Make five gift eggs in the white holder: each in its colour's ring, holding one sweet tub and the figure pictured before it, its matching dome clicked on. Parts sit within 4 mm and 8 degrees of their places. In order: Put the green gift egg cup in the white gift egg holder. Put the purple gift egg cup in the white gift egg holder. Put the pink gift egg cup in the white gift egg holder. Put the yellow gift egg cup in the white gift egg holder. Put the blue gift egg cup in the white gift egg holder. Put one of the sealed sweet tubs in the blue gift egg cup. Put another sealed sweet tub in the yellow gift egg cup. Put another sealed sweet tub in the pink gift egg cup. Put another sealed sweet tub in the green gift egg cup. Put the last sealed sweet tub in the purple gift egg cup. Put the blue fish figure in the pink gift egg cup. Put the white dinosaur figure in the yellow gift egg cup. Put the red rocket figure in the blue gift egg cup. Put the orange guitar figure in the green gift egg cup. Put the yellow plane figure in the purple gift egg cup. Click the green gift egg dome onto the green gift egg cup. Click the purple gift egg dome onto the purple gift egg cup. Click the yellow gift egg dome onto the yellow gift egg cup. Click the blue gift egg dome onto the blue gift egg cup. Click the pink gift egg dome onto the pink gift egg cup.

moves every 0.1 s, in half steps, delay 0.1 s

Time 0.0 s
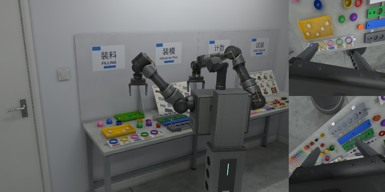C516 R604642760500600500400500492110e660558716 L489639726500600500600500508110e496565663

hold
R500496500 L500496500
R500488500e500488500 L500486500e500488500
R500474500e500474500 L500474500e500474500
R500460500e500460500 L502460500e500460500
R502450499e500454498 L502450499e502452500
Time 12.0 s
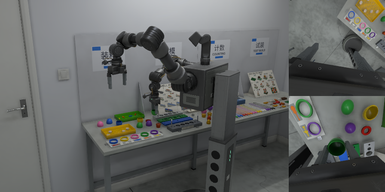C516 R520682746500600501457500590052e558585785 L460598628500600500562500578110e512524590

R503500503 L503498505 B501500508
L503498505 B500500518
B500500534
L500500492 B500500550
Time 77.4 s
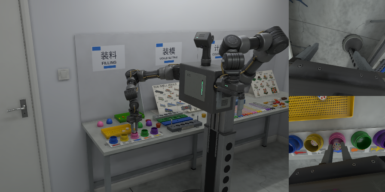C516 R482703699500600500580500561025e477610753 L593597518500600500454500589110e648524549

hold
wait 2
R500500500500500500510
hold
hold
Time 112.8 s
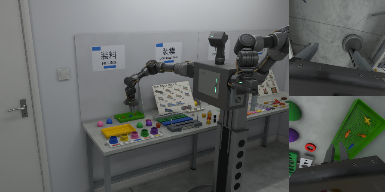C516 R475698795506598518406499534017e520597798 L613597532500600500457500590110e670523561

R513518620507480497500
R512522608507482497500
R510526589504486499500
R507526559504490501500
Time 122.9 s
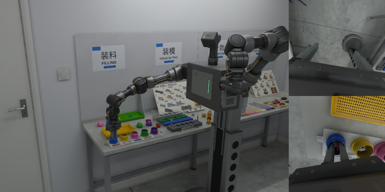C516 R445708679500600500564500577012e493615709 L600597526500600500457500590110e657524555

R500494500
R500482500
R501470502500506500500
R505466505500516500500
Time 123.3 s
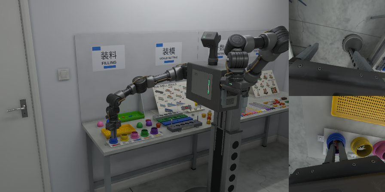C516 R445705679500600500565500576012e492613711 L600597526500600500457500590110e657524555

R508472508500526500500
R510482509500534500500
R514490511500538500500
R516494512500540500500e492496533
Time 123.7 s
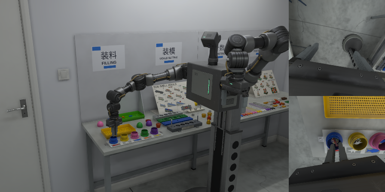C516 R447701680499600500579500561012e490611718 L600597526500600500457500590110e657524555

R515494514500540500500e491488531
R515494514500540500500e493486529
R517496514500540498500e496488526
R517496514500542498500e498488526
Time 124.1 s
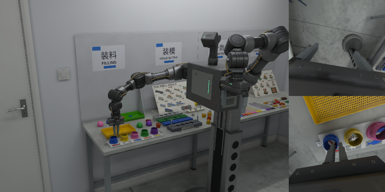C516 R450700683500600501593500537012e488608724 L600597526500600500457500590110e657524555

R516496512498540500500e496492528
R516496512498540500500e497494530
R515498514500540500500e498492526
R515498514500542500500e497492522
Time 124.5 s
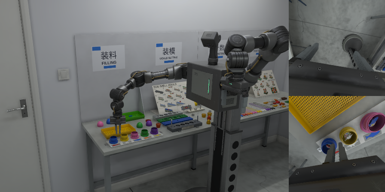C516 R453700686500600500599500510012e488607729 L600597526500600500457500590110e657524555

R517498514500542500500
R518498512500540500500
R517500514500540498500e499498520
R515500514500540500500e498494518
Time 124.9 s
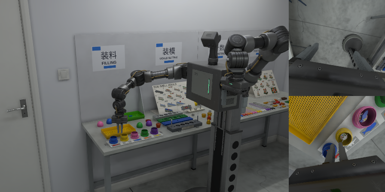C516 R456699688500600500598500482012e488607734 L600597526500600500457500590110e657524555

R513502513500538500500
R514504511500532500500
R511504507500526500500
R505504503500518500500
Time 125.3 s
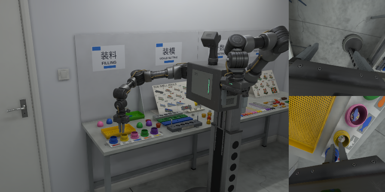C516 R459700690500600500592500460012e488607738 L600597526500600500457500590110e657523555

R501502502500510500500
hold
R500500500
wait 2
B502500496
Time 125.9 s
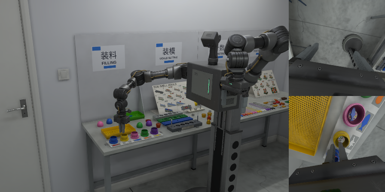C516 R459700691500600500590500456012e488607738 L600597526500600500457500590110e657523555

B509500487
B518500472
R496504501 L490502500 B527499457
R493506503 B534498444
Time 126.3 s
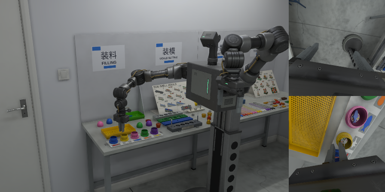C516 R456699698499600500587501451012e486607745 L588597525499600500462500593110e641524550

R493506504 L485500503 B540498437
B545497432
R501500502 B547497427
B547497425
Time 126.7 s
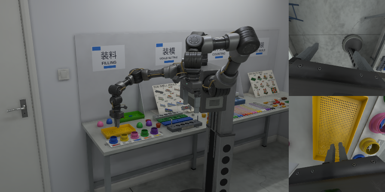C516 R445700725500600500576500435012e485607767 L540597530500600500481500598110e595523544

B544497431
B541497435
B535498445
B528498457
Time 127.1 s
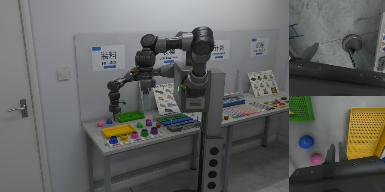C516 R440701755500600500561500421012e487607787 L492598545501600500502500600110e552523546

R503496497 L509498498 B519499471
B509499485
R504494493 L512500493 B503499490
R503494495 B500499479
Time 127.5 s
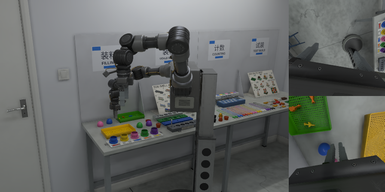C516 R439701766500600500555500417012e489608792 L476597553501600500509500600110e540523549

R502498500 L504498499 B499499460
R500504508 L494498507 B499499445
B500499441
B501499448
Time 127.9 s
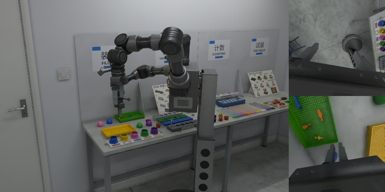C516 R452700782500600501544500410012e507608804 L463598565500600500521500598110e523523555

R500498498 B500499461
R502494492500500500500 B500499479
R500494492 L504502491
L504502493
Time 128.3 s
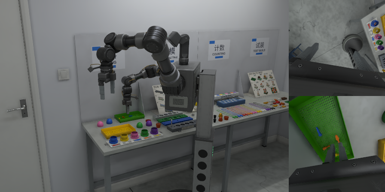C516 R463700794500600500535500406012e516608809 L452597578500600500531500595110e513523560

R496500499 L500500498
hold
hold
hold
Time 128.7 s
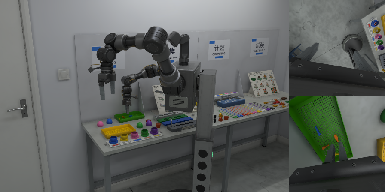C516 R462700794500600500535500407012e516608808 L453597577500600500531500595110e514523560

hold
hold
hold
hold
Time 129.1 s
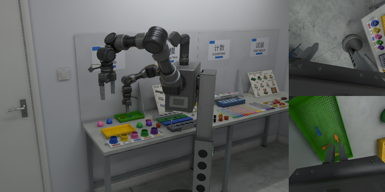C516 R462700793500600500535500406012e516608808 L453597577500600500531500595110e514523560

R500492500500502500506
R500482502500506500500
R495480505500516500500
R492486508500528500500
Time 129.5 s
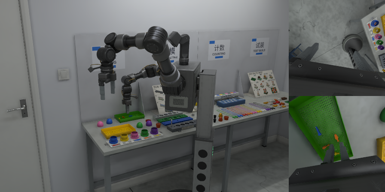C516 R462698794500600500533500406018e516606809 L453597577500600500531500595110e514523560

R489496514500536500500e491492494
R486504517500540500500e490494491
R483508519500542500500e489498487
R486510517500542500500
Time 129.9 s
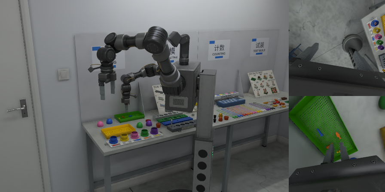C516 R460698797500600500509500400018e514606807 L453597577500600500531500595110e514523560

R486510515500542500500
R486514515500542500500
R486512515500542500500
R486514515500542500500
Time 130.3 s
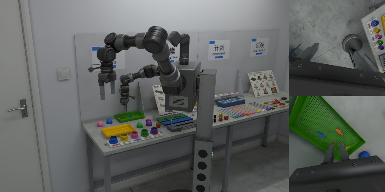C516 R457700800500600500480500402018e512608804 L453597577500600500531500595110e514523559

R488514516502542500500
R488516516502542500500
R489516512500540500500
R489518510500540500500
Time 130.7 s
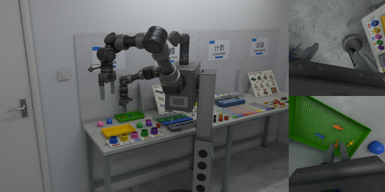C516 R454703803500600500453500412018e510612800 L453597577500600500531500595110e514523559

R491516510500536500500
R492516506500532500500
R497512505500524500500
R500508502502514500500
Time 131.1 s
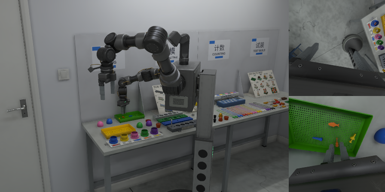C516 R453706804501600499433500426018e508615797 L453597577500600500531500595110e514523559

R500502502502506500500
hold
hold
R500500500
